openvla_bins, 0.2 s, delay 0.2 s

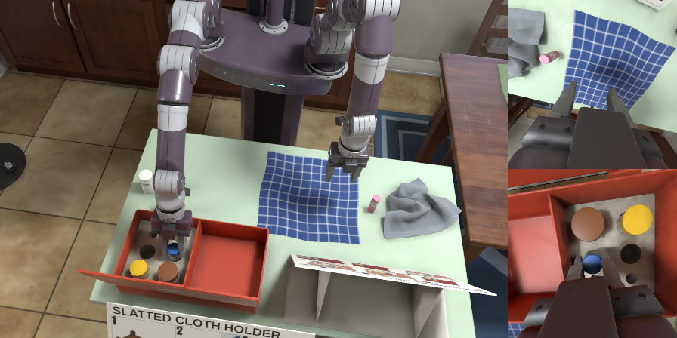R -211 214 1177, -5 82 56, -100 -8 3, 34. L 241 19 1231, -4 57 82, -100 -3 -2, 59. Base. Camera 1155, 3 -58 -81

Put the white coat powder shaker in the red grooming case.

128 121 119 128 128 128 130 128 128 128 128 128 128 160 128 128 128
